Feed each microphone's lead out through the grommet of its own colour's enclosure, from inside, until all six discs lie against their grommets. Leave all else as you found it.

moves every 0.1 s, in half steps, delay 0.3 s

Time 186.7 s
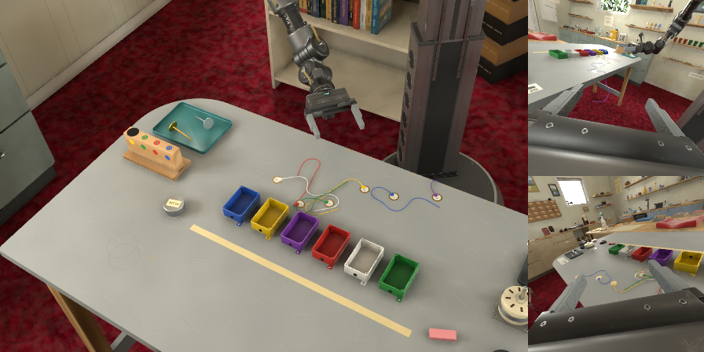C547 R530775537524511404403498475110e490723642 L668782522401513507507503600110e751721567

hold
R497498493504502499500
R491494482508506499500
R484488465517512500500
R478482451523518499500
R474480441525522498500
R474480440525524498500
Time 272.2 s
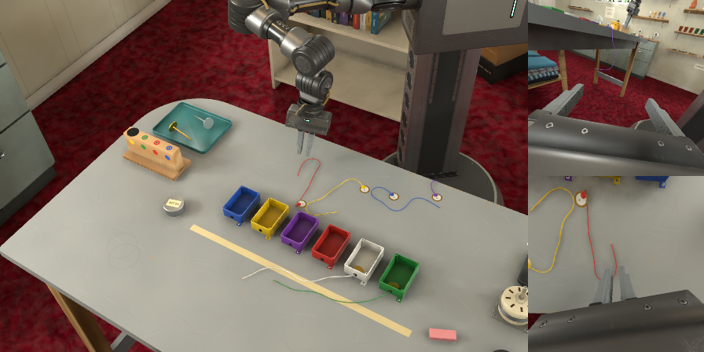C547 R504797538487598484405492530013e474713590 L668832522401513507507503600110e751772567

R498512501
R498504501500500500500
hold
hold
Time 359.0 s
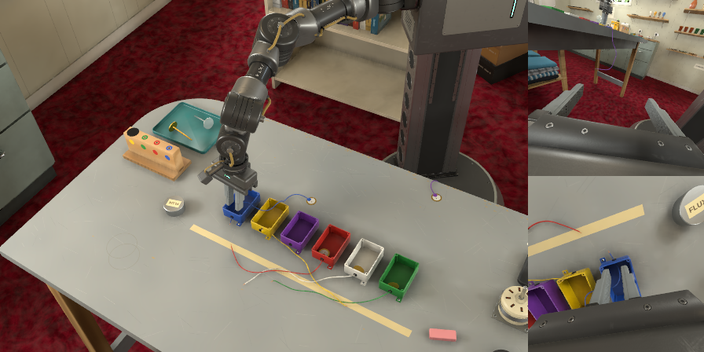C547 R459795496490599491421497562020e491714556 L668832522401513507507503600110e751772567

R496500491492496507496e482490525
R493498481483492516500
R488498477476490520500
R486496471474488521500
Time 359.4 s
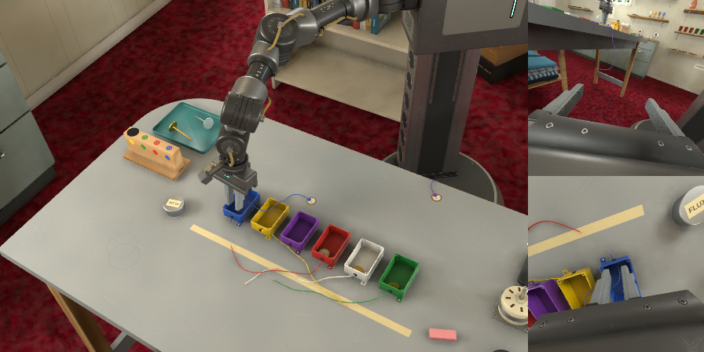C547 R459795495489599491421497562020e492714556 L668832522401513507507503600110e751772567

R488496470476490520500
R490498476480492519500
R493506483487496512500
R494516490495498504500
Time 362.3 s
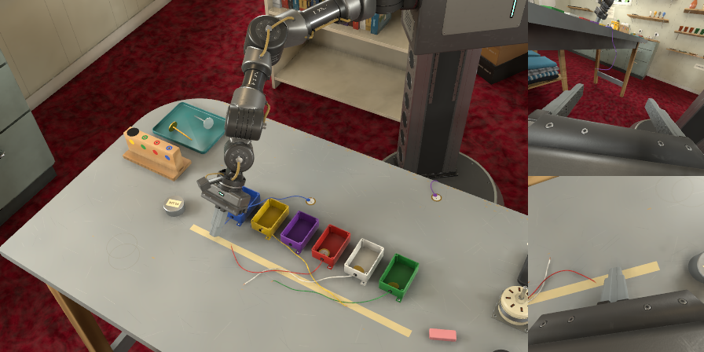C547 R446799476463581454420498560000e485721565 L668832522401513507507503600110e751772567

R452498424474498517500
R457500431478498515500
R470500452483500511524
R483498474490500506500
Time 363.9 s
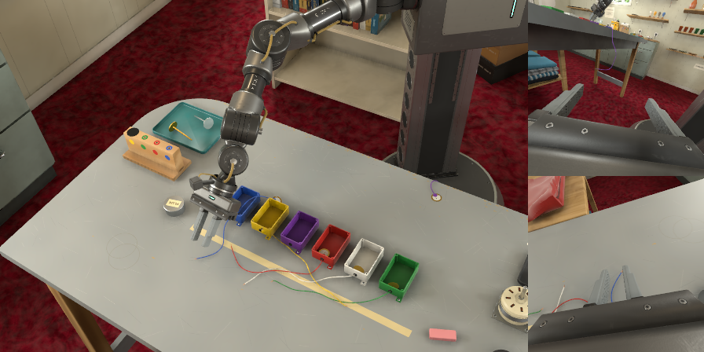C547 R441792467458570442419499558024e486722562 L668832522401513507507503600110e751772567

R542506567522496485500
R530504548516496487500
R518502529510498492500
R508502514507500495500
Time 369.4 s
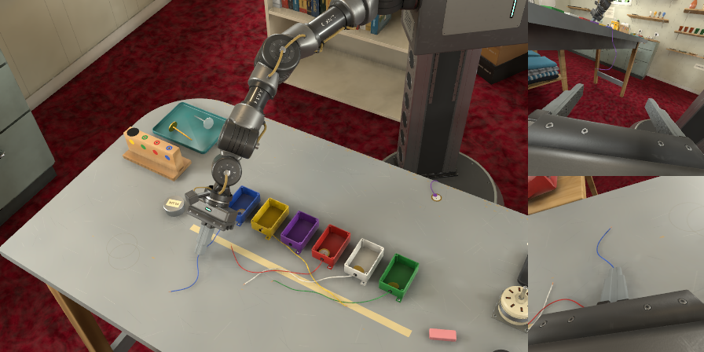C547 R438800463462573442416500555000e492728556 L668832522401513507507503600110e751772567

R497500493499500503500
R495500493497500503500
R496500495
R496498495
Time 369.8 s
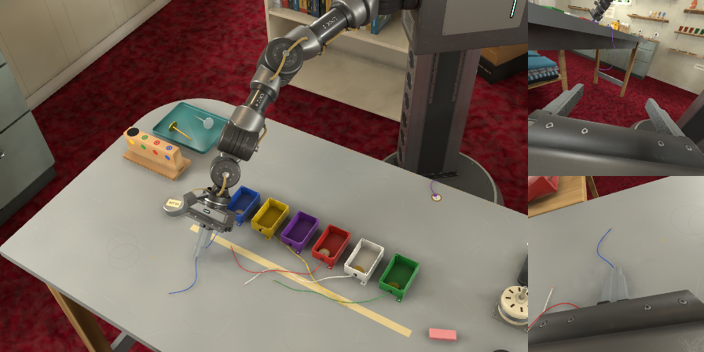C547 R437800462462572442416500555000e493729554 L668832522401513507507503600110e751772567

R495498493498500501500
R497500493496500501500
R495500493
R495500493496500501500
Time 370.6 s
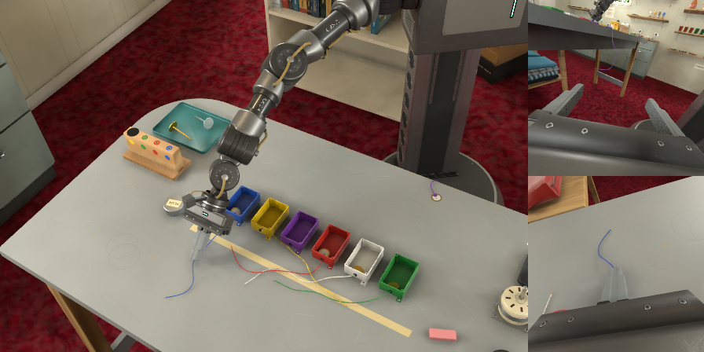C547 R435800460461569439416500555000e495732552 L668832522401513507507503600110e751772567

R499502498
hold
hold
R499498498499500503528
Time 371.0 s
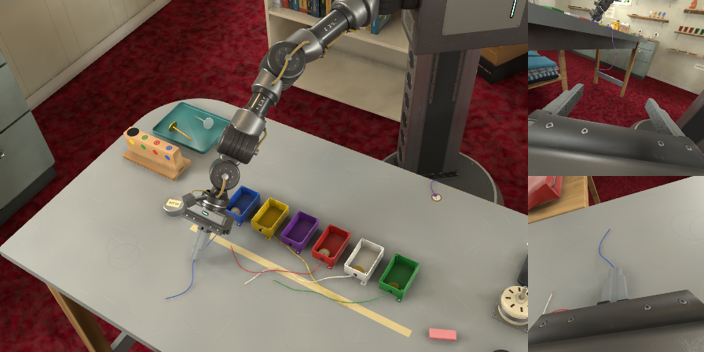C547 R436800460461569439416501555000e494732553 L668832522401513507507503600110e751772567

hold
hold
hold
hold
hold
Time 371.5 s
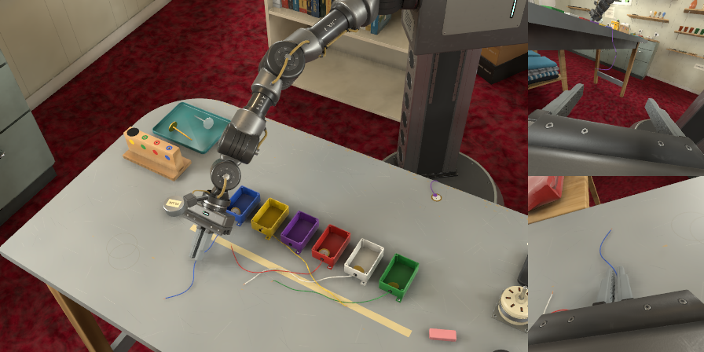C547 R436800460460568439416500555014e494731553 L668832522401513507507503600110e751772567

R501490504
R507470506
R519456505506498498496
R542454503513496495500
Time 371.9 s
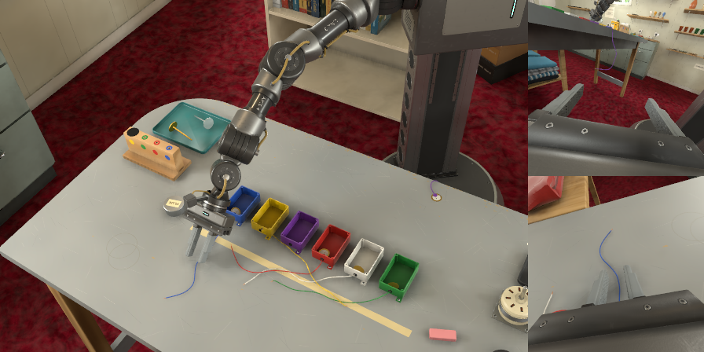C547 R436800460460568439416500554028e494732553 L668832522401513507507503600110e751772567

R568464497520494492500
R593472491528490489500
R611480488534488488500
R618482487538486487500
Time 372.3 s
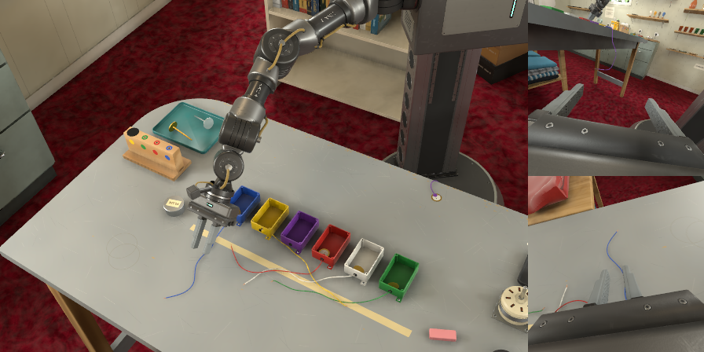C547 R441792461463572442415499553024e492724556 L668832522401513507507503600110e751772567

R614484489537486485500
R606484490533488485500
R586488494527490487500
R559492496518494491500
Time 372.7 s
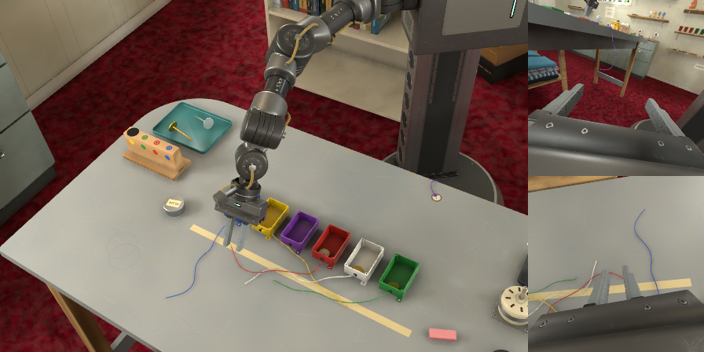C547 R463788458474587458411495544024e500716547 L668832522401513507507503600110e751772567

R535494497510496494500
R515498500
R506500500
hold
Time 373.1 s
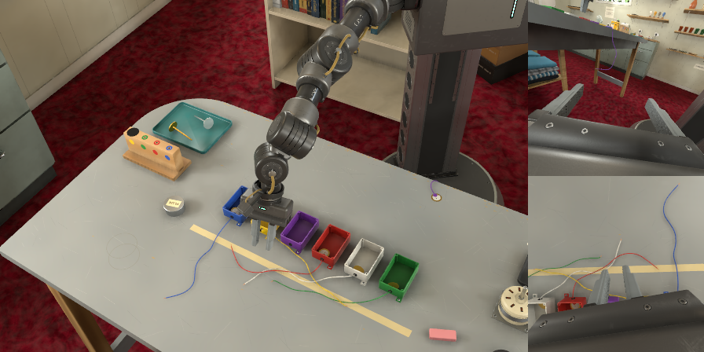C547 R478785456484594471408496538024e519716533 L668832522401513507507503600110e751772567

hold
hold
hold
hold
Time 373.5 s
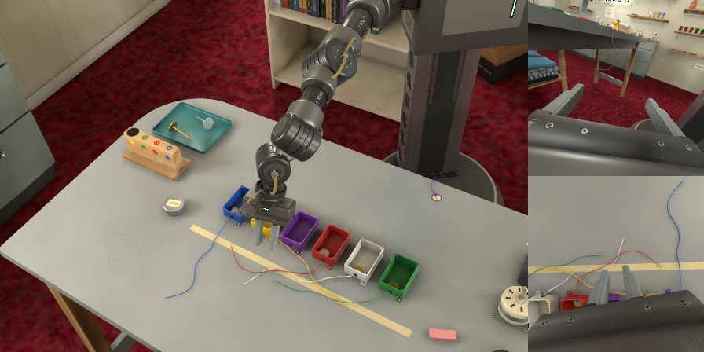C547 R480785456485595472407496538024e522717531 L668832522401513507507503600110e751772567

R490508513501506497522
R479516528502514495500
R470526538503522492500
R467528541503524492500
R475522534504520494500
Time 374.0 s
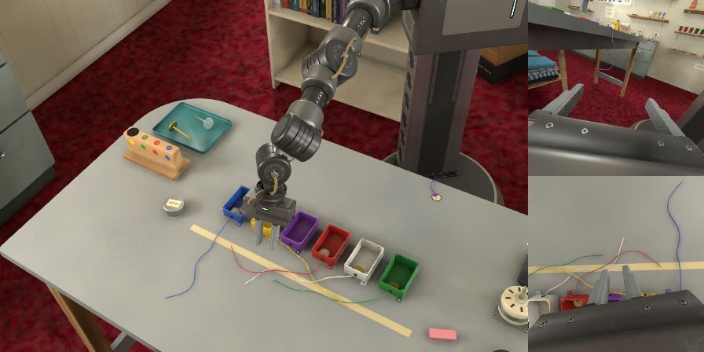C547 R479786457485595473408497539024e522717531 L668832522401513507507503600110e751772567

R483512522503514497500
R494506511
R498502505
hold
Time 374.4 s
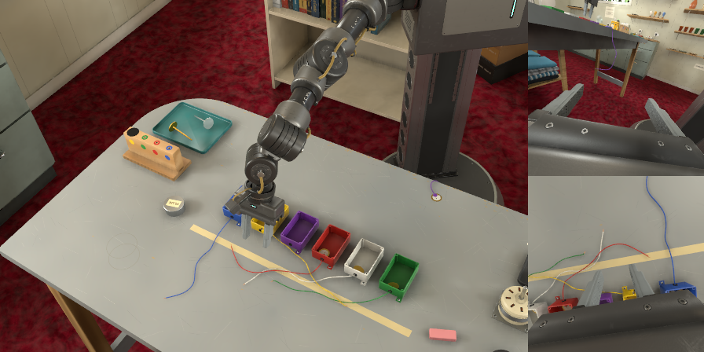C547 R473791464486596477415500552046e517720534 L668832522401513507507503600110e751772567

hold
R500500500
hold
hold
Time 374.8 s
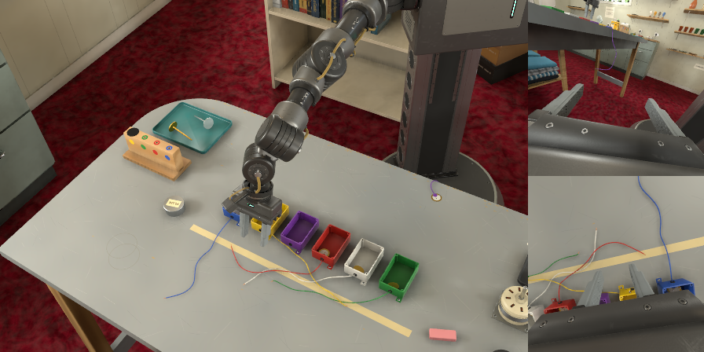C547 R472792466486596478416500555046e516720534 L668832522401513507507503600110e751772567

R521500498501486502467
R546496497502468506500
R572490491501446513500
R587488487502430516500
R589494479505418517500
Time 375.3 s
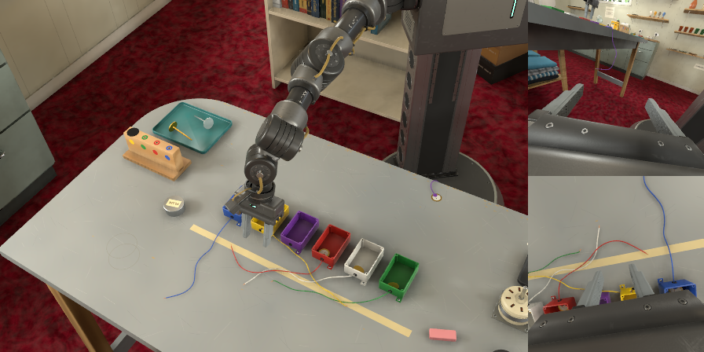C547 R475792465486596478413499549046e515719535 L668832522401513507507503600110e751772567

R580502474509416518500
R565508468509418518500
R546510469510428515500
R528508478508448510500
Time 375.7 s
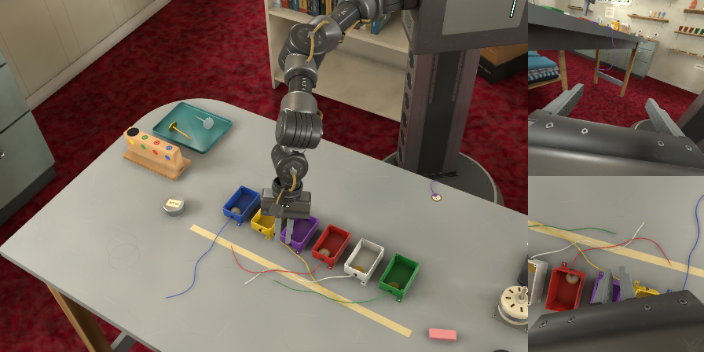C547 R491791462487596473401487500013e508713540 L668832522401513507507503600110e751772567

R518506486505466507500
R509502494501484504500
hold
hold
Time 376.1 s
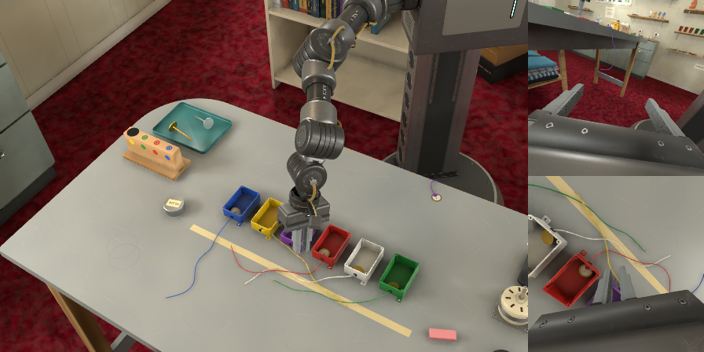C547 R500792456490596475413479456013e517712534 L668832522401513507507503600110e751772567

R500500500500500500500
hold
hold
hold
R501512497501498487500
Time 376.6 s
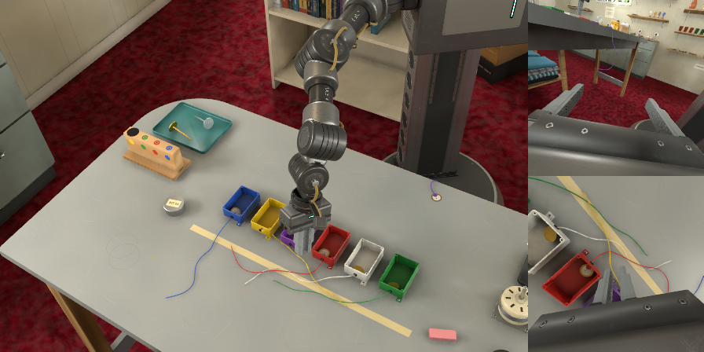C547 R501793456490596475415478452013e518713534 L668832522401513507507503600110e751772567

R503526497503496475500
R503536497504496477500
R501538497502498488500
R501536497500498496500
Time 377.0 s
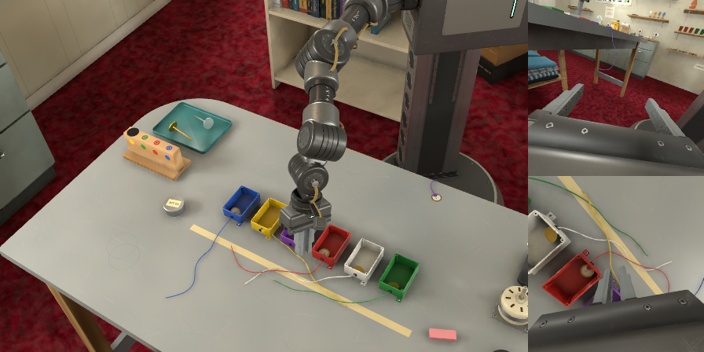C547 R501793456493597475415481451013e519714533 L668832522401513507507503600110e751772567

R500532500
R501522502
R500512500
hold
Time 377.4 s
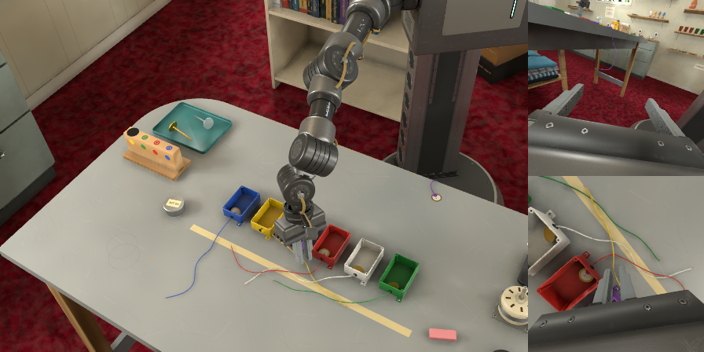C547 R501801455504597476414491449013e523722530 L668832522401513507507503600110e751772567

R500502500500500500487
hold
hold
hold
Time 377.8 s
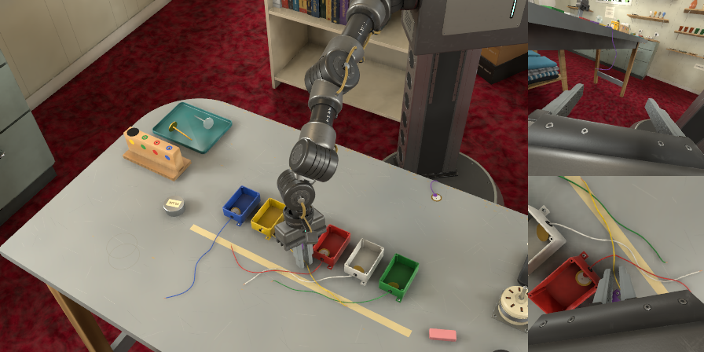C547 R502804455504597476414491449013e524724530 L668832522401513507507503600110e751772567

R498496501
R498480501494502502500
R496462500489504504500
R487446499487512505500
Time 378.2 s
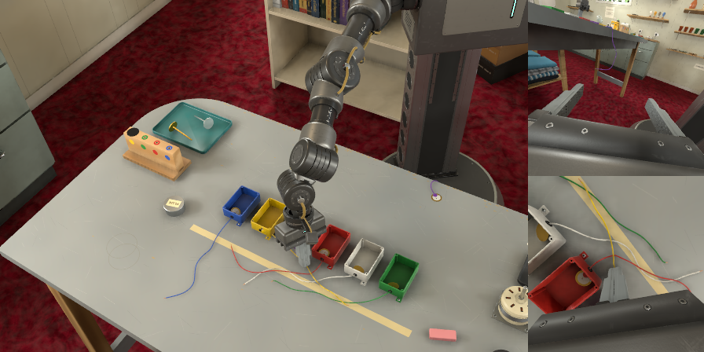C547 R502804455504597476414492449000e524725530 L668832522401513507507503600110e751772567

R477442501484522504500
R467448503486538502500
R454454503485552500500
R444466505483560496500
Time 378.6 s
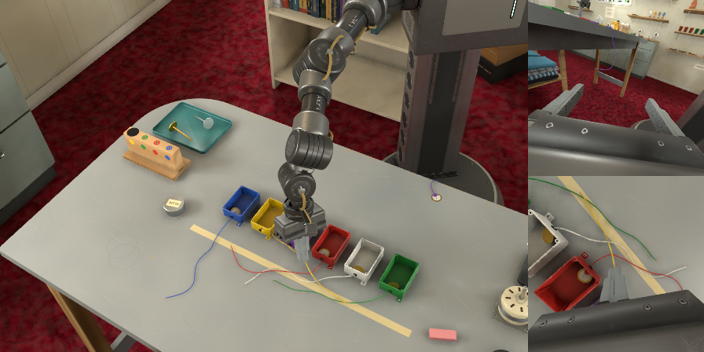C547 R500798455501596471413486453000e515718535 L668832522401513507507503600110e751772567

R438478508480560493500
R432490508476562488500
R429498507472562485500
R430506509473560487500
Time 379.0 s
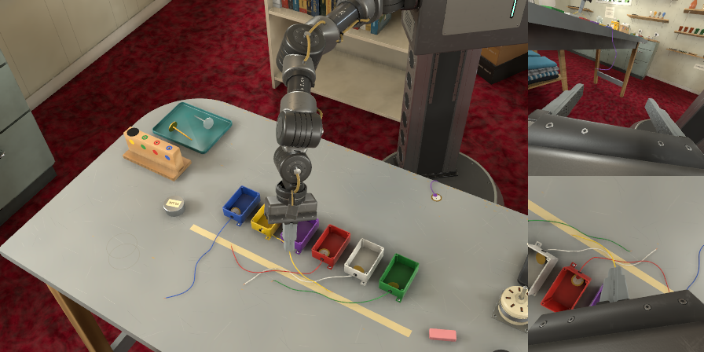C547 R492788456489592462402483486000e505713543 L668832522401513507507503600110e751772567

R431510510477558490500
R434516512479554496500
R438520512483548500500
R452518510488536503500
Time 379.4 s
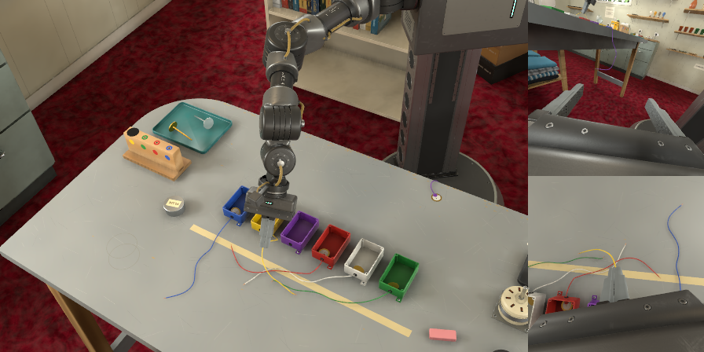C547 R477787457478585453405493532000e496717550 L668832522401513507507503600110e751772567

R469514508493524503500
R483506505497512503500
hold
R498500501
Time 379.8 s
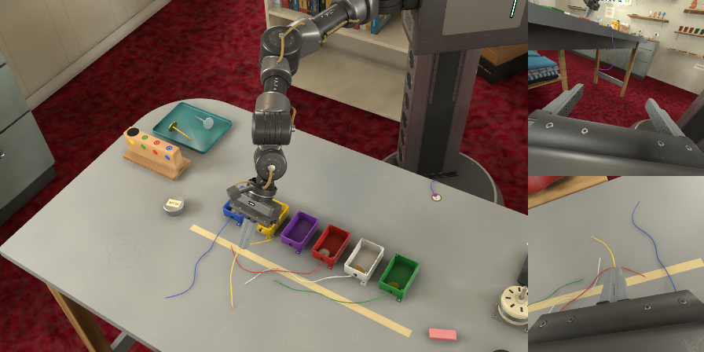C547 R465791460463580453421500562000e494721553 L668832522401513507507503600110e751772567

hold
hold
hold
hold
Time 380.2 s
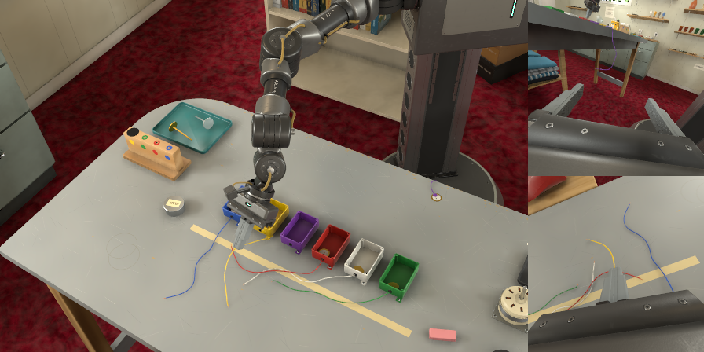C547 R463792461459579454425500566000e494722553 L668832522401513507507503600110e751772567

hold
hold
hold
hold
hold
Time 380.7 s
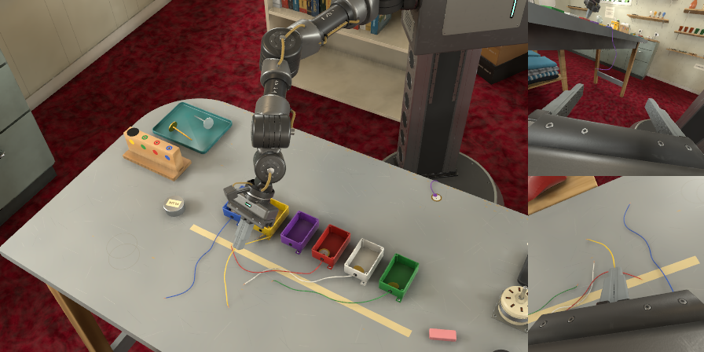C547 R463792461459579454425500566000e494722553 L668832522401513507507503600110e751772567

hold
hold
hold
hold
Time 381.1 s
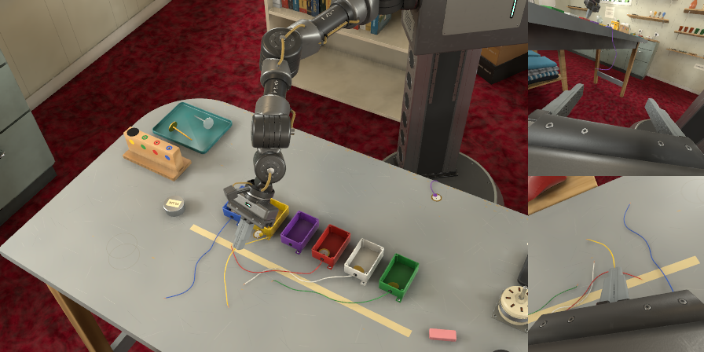C547 R463792461459579454425500566000e494722553 L668832522401513507507503600110e751772567

hold
hold
hold
hold
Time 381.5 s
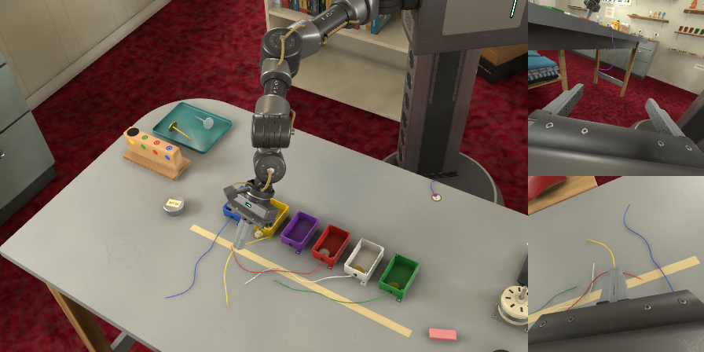C547 R463792461459579454425500566000e494722553 L668832522401513507507503600110e751772567

hold
hold
R497498499498502501500
R496496495
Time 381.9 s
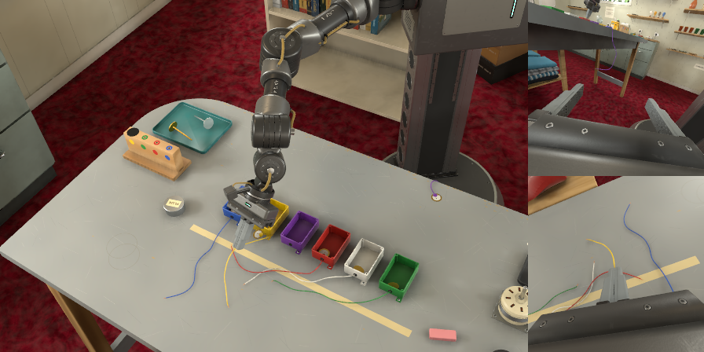C547 R463792461459579454425500566000e494722553 L668832522401513507507503600110e751772567

R493496494499502503500
R492496490497500503500
R490496491
R490496491496500501500
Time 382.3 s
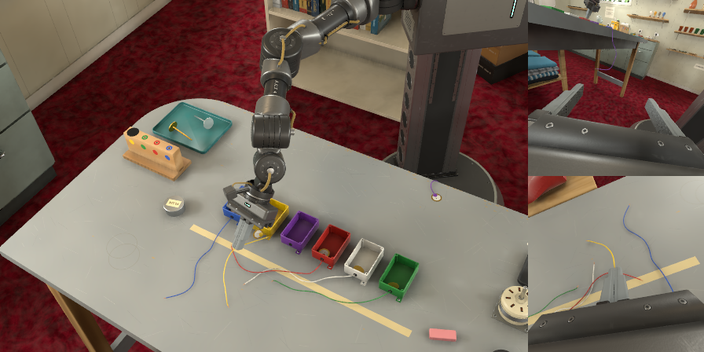C547 R462792460459578454425500566000e494722552 L668832522401513507507503600110e751772567

R489494489
R488494487495500504500
R488492486
R499498503498500501500
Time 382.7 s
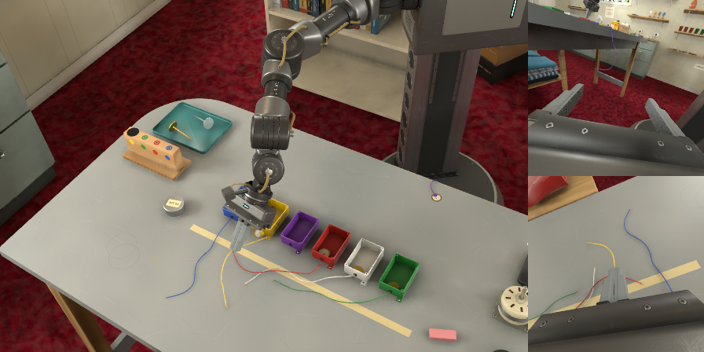C547 R461791459458577453425500566000e495723552 L668832522401513507507503600110e751772567

hold
R496500501
hold
hold
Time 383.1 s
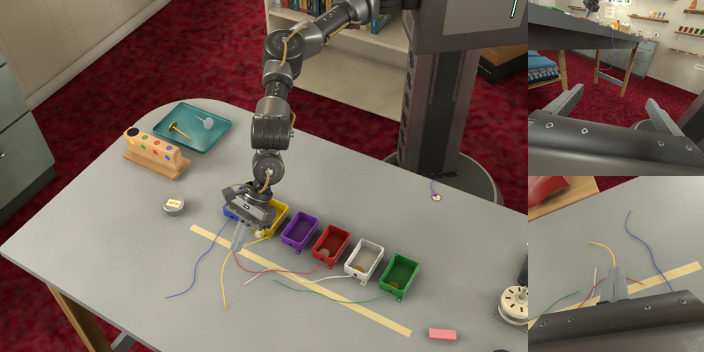C547 R461791459458577452425500566000e495723551 L668832522401513507507503600110e751772567

hold
R507484508489496511500
R517472517481492516500
R528462526475490519500
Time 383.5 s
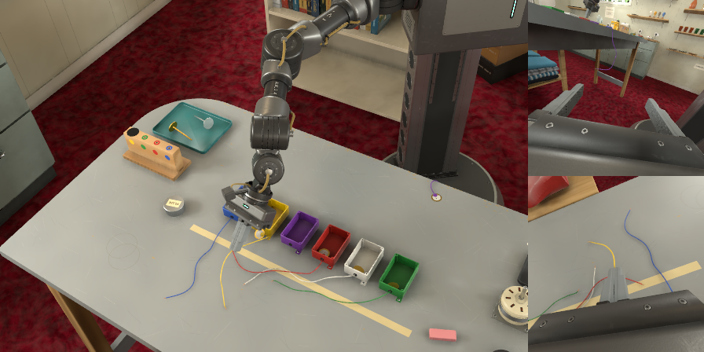C547 R461791459458577452425500566000e495723552 L668832522401513507507503600110e751772567

R533460528475488519500
R536462526475488519500
R538464526477490518500
R539466527476492516500
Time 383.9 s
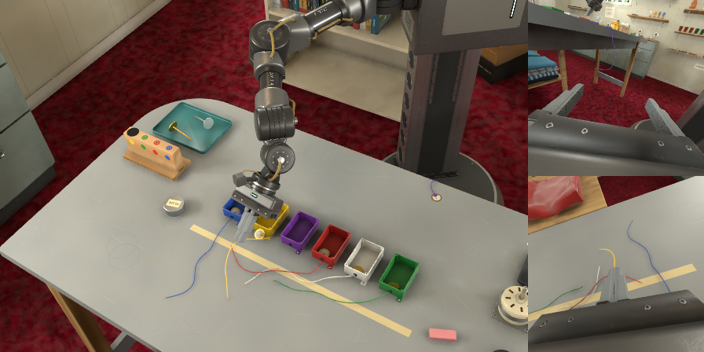C547 R465786462453565441422500562000e487722561 L668832522401513507507503600110e751772567

R538470530478492515500
R530480527482496514500
R522488522487498510500
R513496512
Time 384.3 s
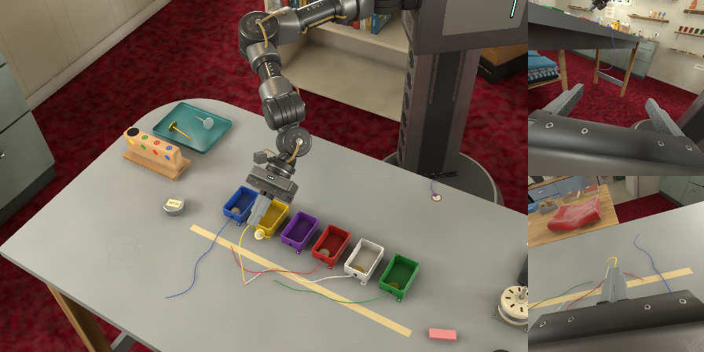C547 R473778468450548428418500557000e480723573 L668832522401513507507503600110e751772567

R504498505496500501500
hold
hold
hold
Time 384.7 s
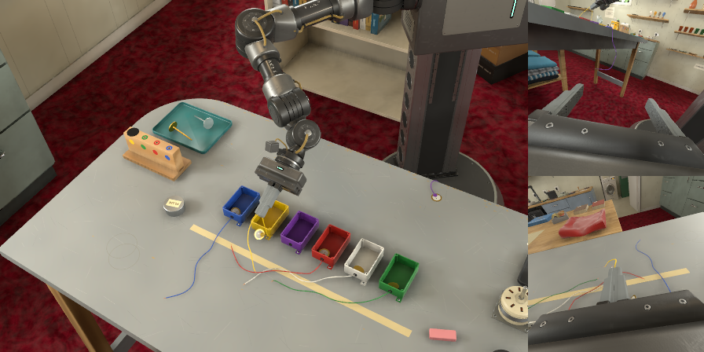C547 R477776472449539424417499556000e478724578 L668832522401513507507503600110e751772567

hold
hold
R500498500
R500496500
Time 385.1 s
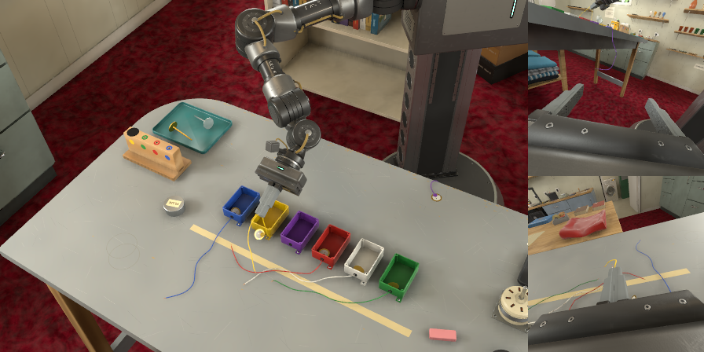C547 R477776472448539424417499556000e478724578 L668832522401513507507503600110e751772567

R498492501501500497500
R498488501503500497500
R498486501
R498488501
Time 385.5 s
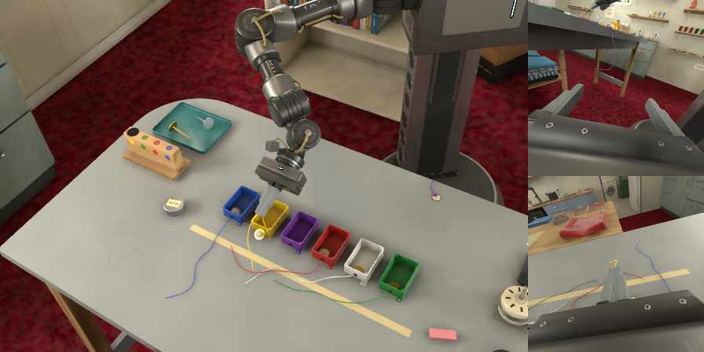C547 R477776471448539424417499556000e478724578 L668832522401513507507503600110e751772567

R498488501
R497486499
R497486499
R497484499
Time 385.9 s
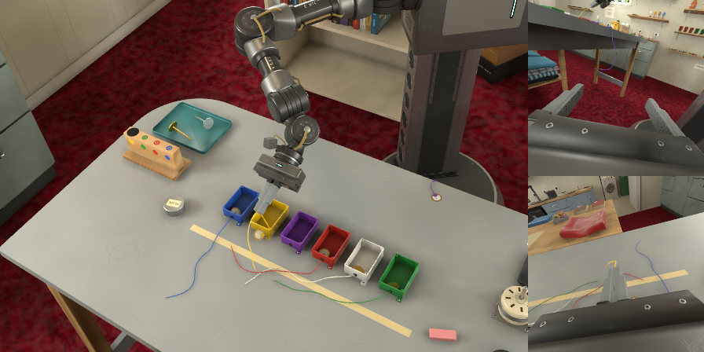C547 R476773472449541424417500556000e477723579 L668832522401513507507503600110e751772567

R500484500
R500482500
R498480501
R497478499
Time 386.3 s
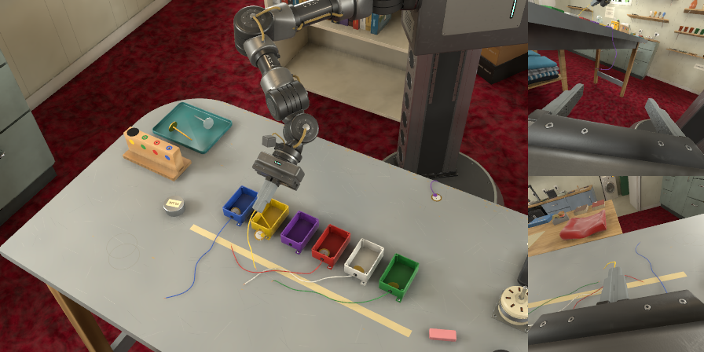C547 R476771471449541424417500556000e477723579 L668832522401513507507503600110e751772567

R503498501500500500500
R503500501498500501500
hold
hold
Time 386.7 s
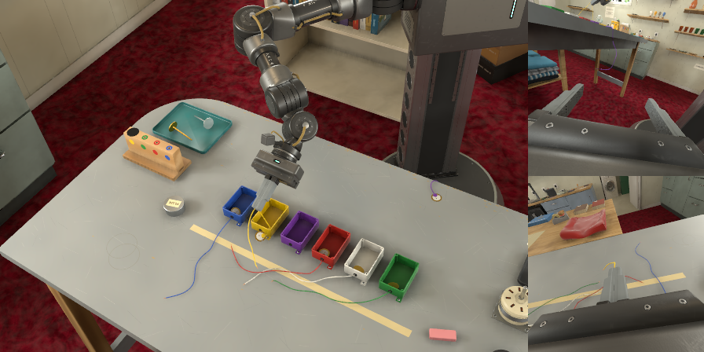C547 R475770471450542425417499555000e477722580 L668832522401513507507503600110e751772567

hold
hold
hold
hold
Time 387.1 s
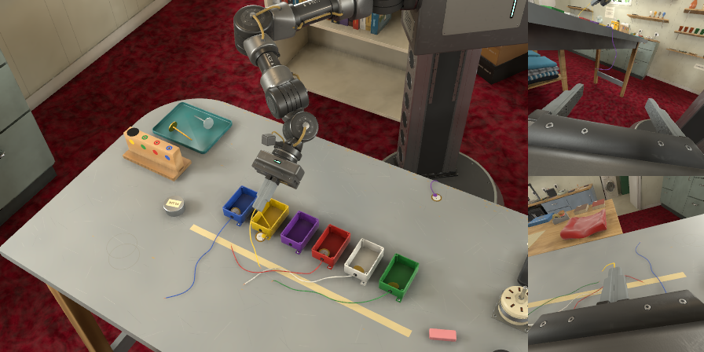C547 R476771471450542424417500555000e477722579 L668832522401513507507503600110e751772567

hold
hold
hold
hold
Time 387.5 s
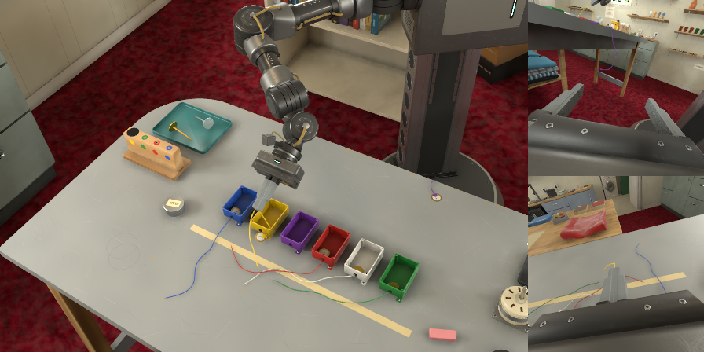C547 R476771471450542424417500555000e477722580 L668832522401513507507503600110e751772567

hold
R502500495506500493500
R503506490516500487500
R504510488524500484500
R503512490527500483500
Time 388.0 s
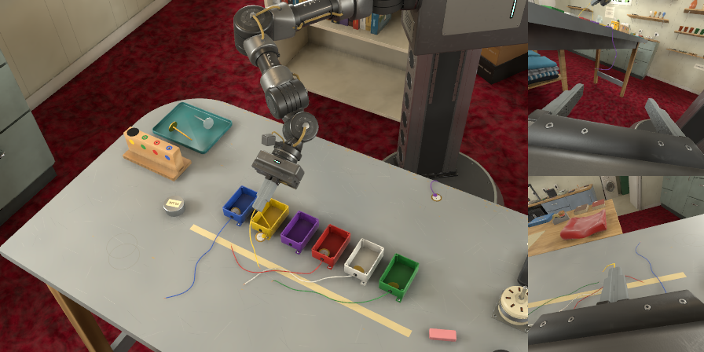C547 R476771471450542425417500555000e477722580 L668832522401513507507503600110e751772567

R503514490531500481500
R500514489531500481500
R499512487529500482500
R500512489529500482500
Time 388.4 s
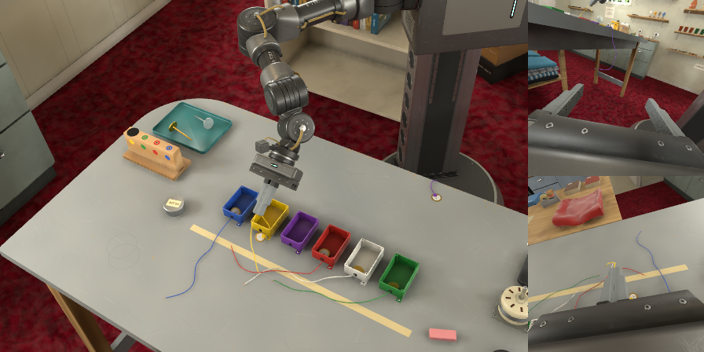C547 R476773469456560433417501555000e480720574 L668832522401513507507503600110e751772567

R502510488531500481500
R501510487531500481500
R499510487529502482500
R500512489527502483500
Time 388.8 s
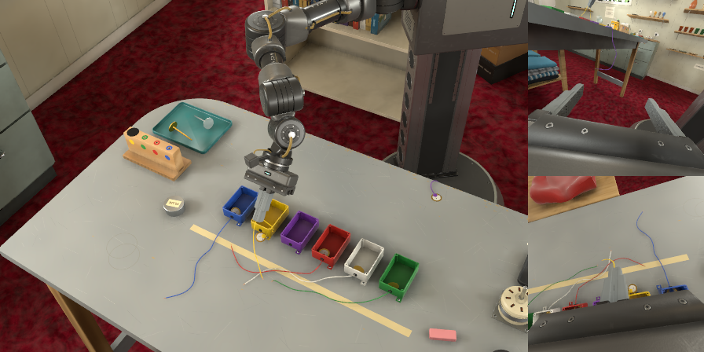C547 R476776467466578447417500555000e486717564 L668832522401513507507503600110e751772567

R499508492522500485500
R500504494517500489500
hold
R499500498504500499500
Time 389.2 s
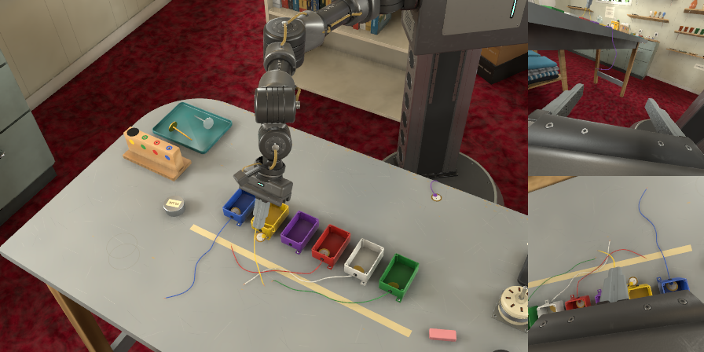C547 R476778464477591464417501555000e497713550 L668832522401513507507503600110e751772567

hold
R498500501
hold
hold
